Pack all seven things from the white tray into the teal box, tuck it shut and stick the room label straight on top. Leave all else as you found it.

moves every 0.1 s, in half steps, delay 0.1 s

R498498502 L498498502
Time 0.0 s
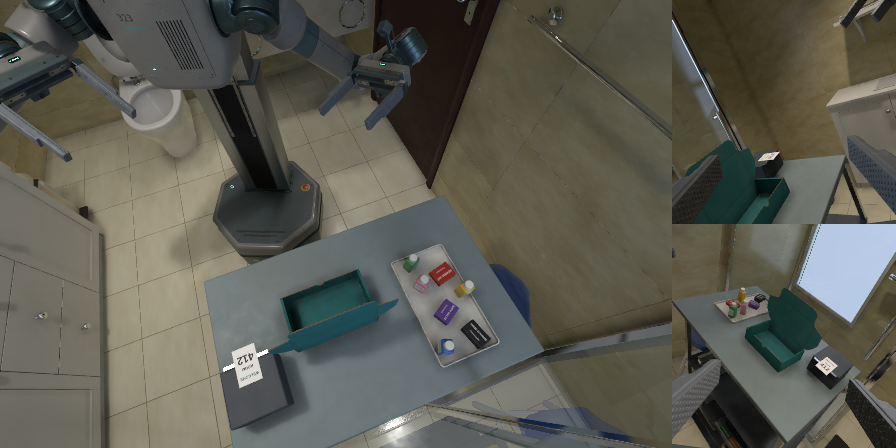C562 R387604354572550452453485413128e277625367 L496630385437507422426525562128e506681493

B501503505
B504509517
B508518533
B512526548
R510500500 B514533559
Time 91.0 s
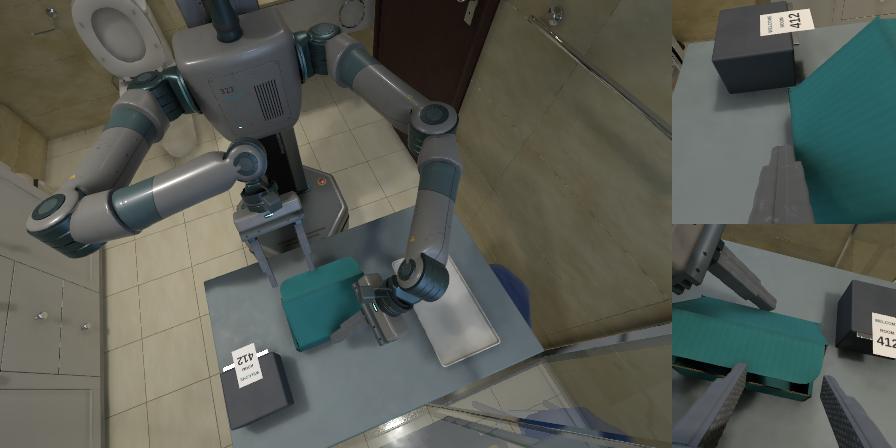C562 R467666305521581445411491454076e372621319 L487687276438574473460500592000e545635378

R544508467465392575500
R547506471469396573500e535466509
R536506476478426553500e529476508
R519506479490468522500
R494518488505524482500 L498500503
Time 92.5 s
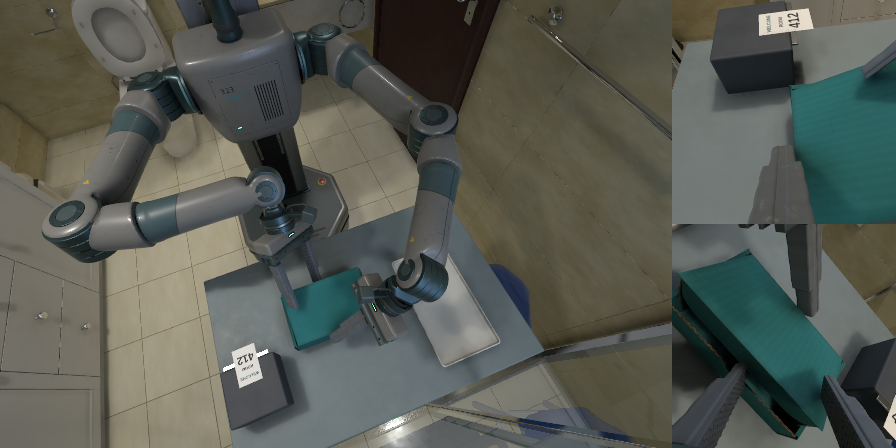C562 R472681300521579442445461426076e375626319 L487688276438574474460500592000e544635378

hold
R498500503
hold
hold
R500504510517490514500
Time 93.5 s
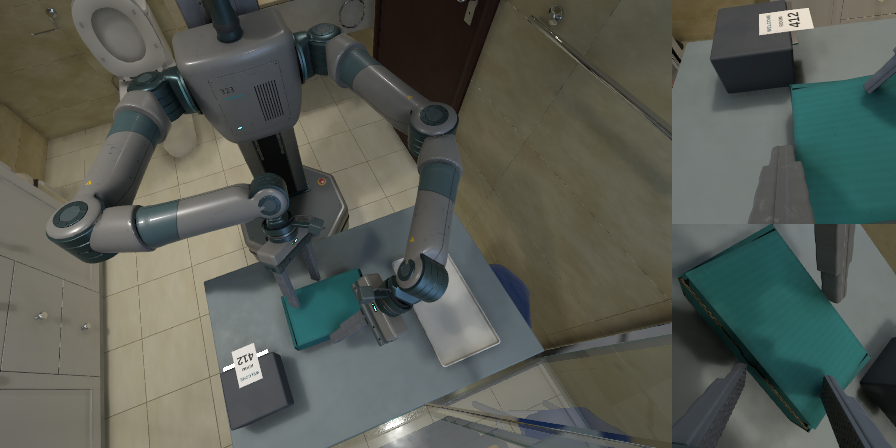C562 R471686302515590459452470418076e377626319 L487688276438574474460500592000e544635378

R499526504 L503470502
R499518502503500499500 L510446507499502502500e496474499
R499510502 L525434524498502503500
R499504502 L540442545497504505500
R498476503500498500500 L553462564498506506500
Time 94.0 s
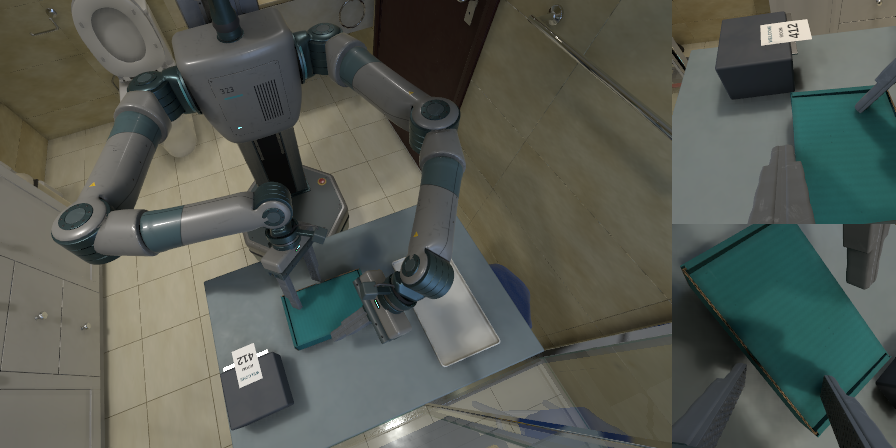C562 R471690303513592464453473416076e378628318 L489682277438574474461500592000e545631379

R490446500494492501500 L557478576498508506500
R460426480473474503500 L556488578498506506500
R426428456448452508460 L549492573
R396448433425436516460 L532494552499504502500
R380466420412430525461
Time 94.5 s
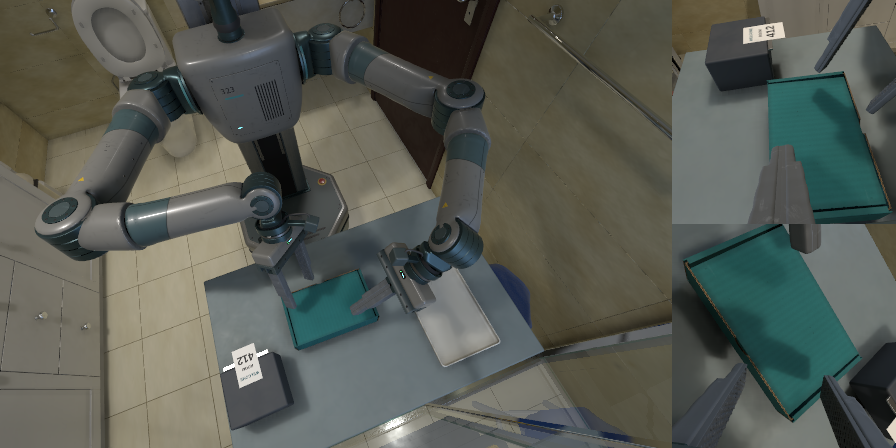C562 R466681300516588455464463414071e371623319 L500677290434571474464500593000e560630392

R375480414405432532500e340512523
R378484416407440536500 L499500504
R390484427426456529500
R410486440449474521500
R440490461473488511500
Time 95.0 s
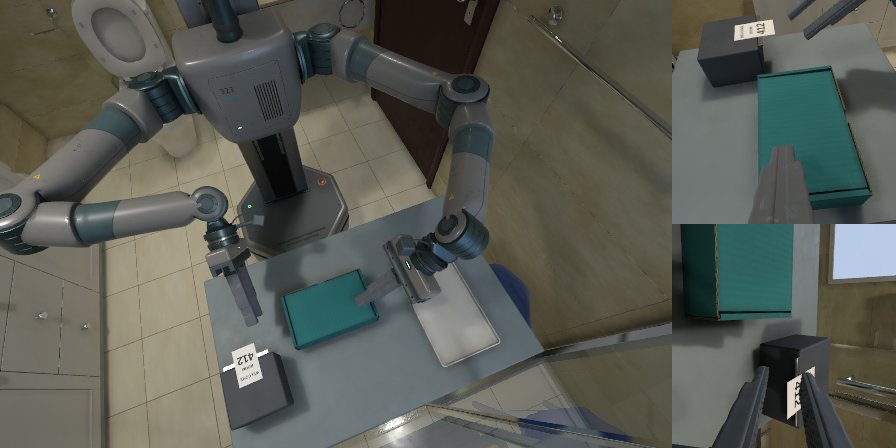C562 R442677283530553421510416447032e340625324 L502677294434571475465500594000e563631394

hold
R487496494496498502500
R497496501
hold
hold
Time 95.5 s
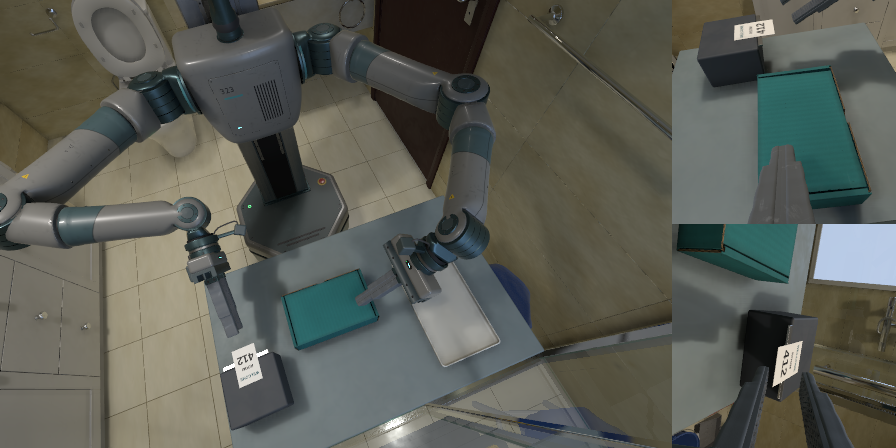C562 R435676278532546417517411458032e330627327 L502677294434571475465500594000e563631394

R510512478
R520524453e522512489
R525534439e529516486
R521530444
R513522463
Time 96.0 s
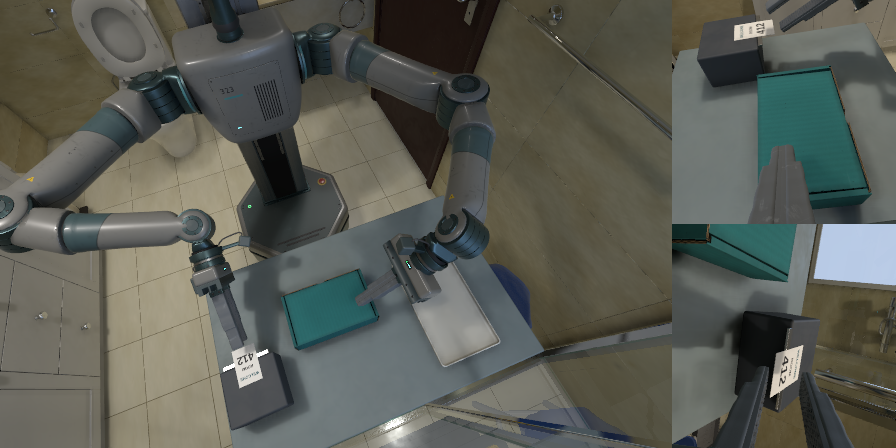C562 R438679271532546417517411458032e333629326 L502677294434571475465500594000e563631394

hold
hold
hold
hold
R501498503500500500468
hold
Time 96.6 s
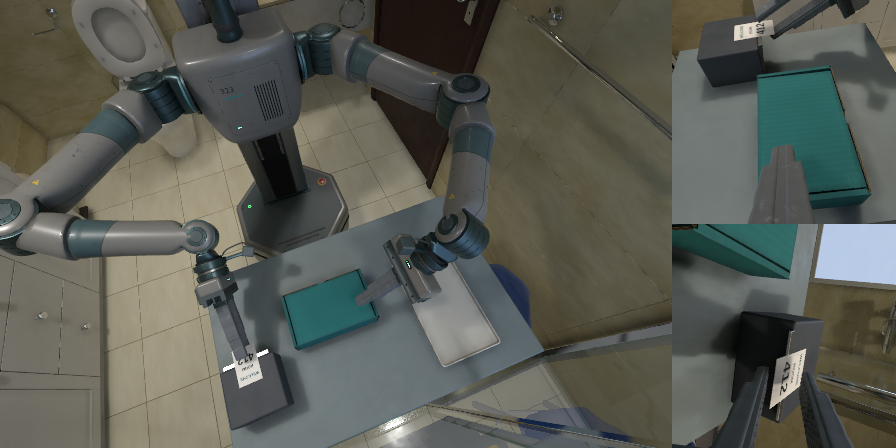C562 R439681268532546417517411458032e335630325 L502677294434571475465500594000e563631394

hold
hold
hold
hold
R498488506
R497478508
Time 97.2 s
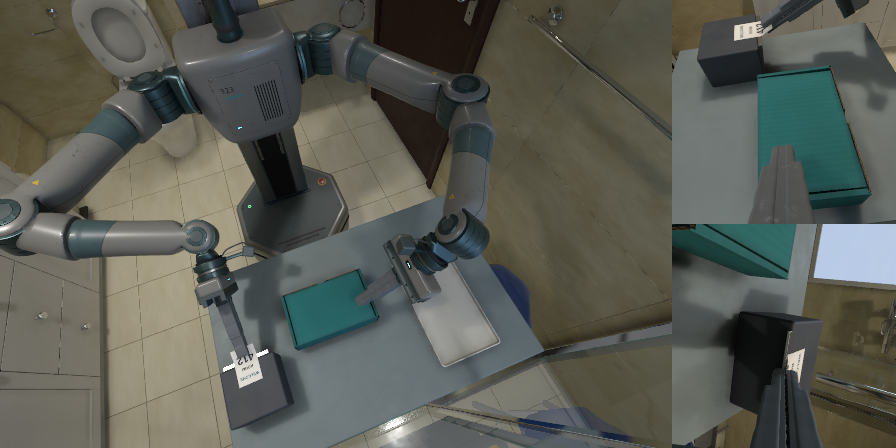C562 R439681267532545417516411458000e335630325 L502677294434571475465500594000e563631394

R495466511
R495462511
R496462509
R500462510
R518460520
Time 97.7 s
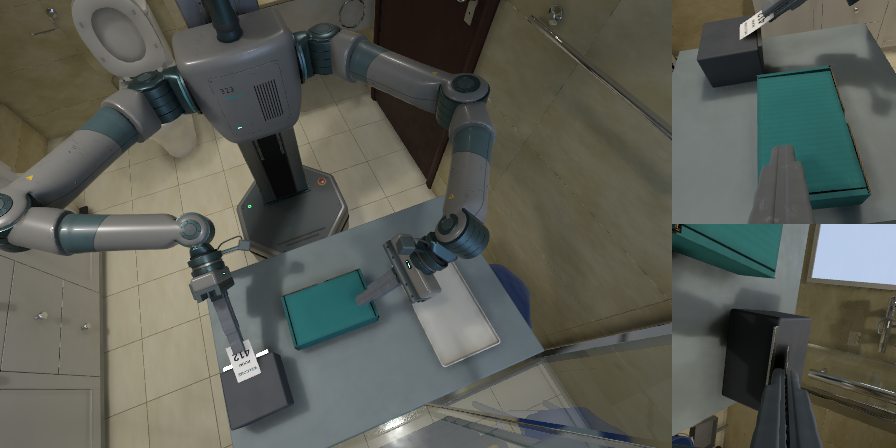C562 R438675269532546417517411458000e334627326 L502677294434571475465500594000e563631394

R539462532e541472490
R571470545500502500500e581474478
R596482552e611476473
R615492555500504500500
R621500557
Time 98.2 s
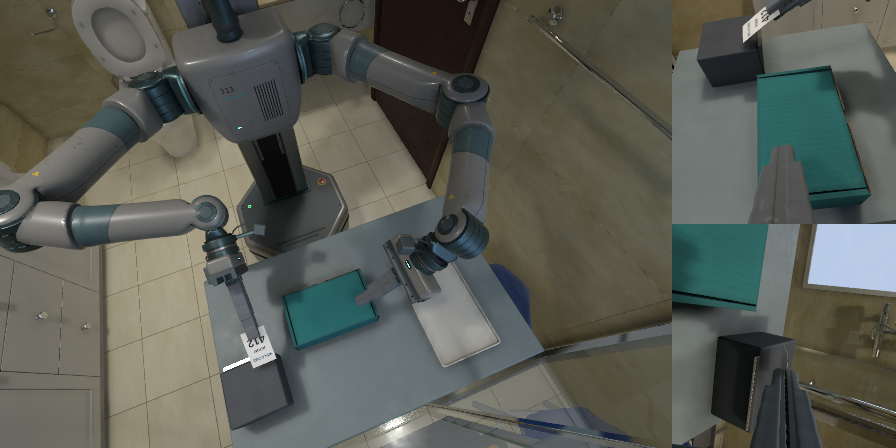C562 R450670276532546417516411457000e343622323 L502677294434571475465500594000e563631394

R623502558499504502500
R620506559e649500489
R618512565498504499500
R610520569
R585530571
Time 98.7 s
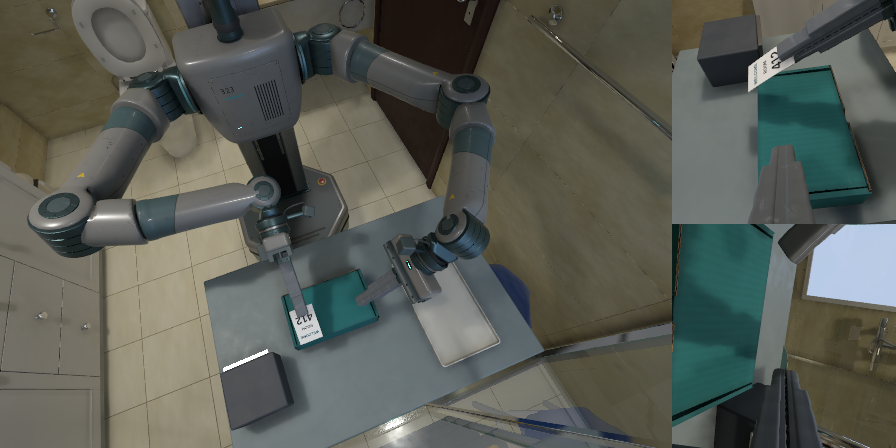C562 R474671287529546416516411457000e372621319 L502677294434571475465500594000e563631394

R555536565
R526528547500500500500
hold
hold
hold
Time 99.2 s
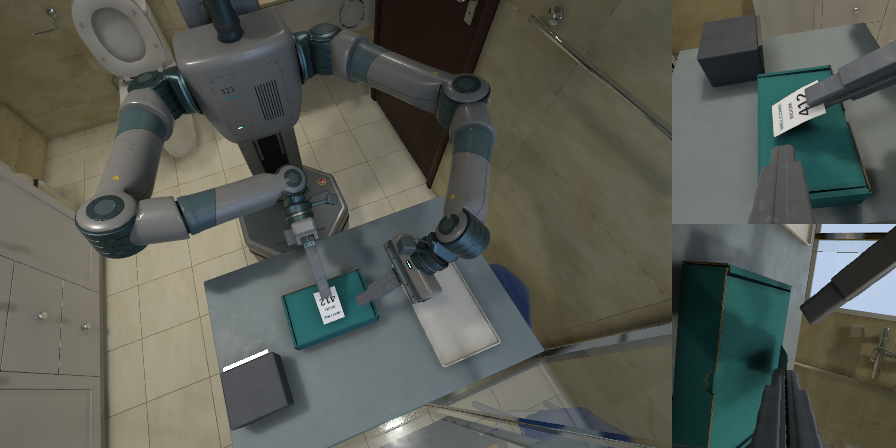C562 R484677297529545416515411457000e389625320 L502677294434571475465500594000e563631394

hold
R498512503 L471502492
R497524505500502500500 L443504485497502501500
R495534507 L414508477e461502461
R494536508500504500500 L406514474496504499500e456502458
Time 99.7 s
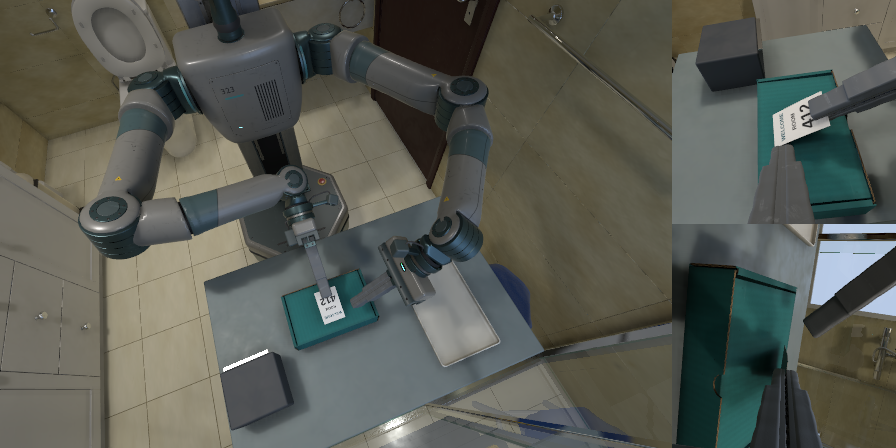C562 R484679298528545416515411457000e390626320 L497677292433570475466501594000e561631393

R495526507 L422526480
L444538486497502498500
L469542493
L485536497
L494526501
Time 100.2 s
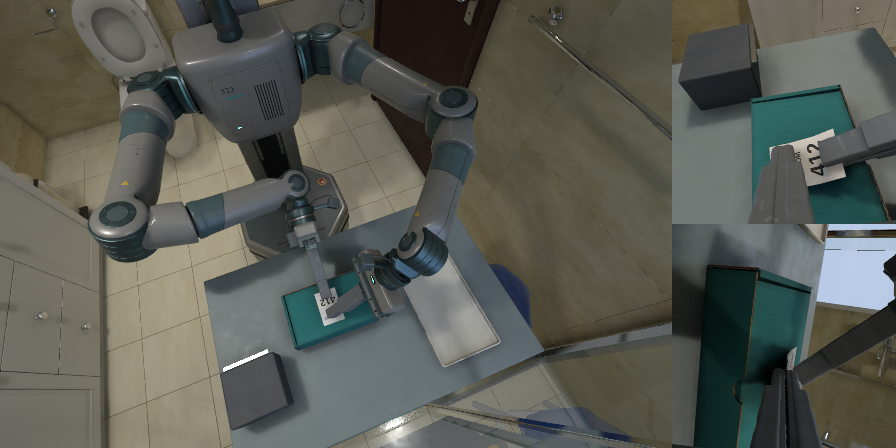C562 R483683298527545415514411457000e391630320 L485684288434570475467503595000e555632387

hold
hold
R499498502500500500510
R499494502
R499490502
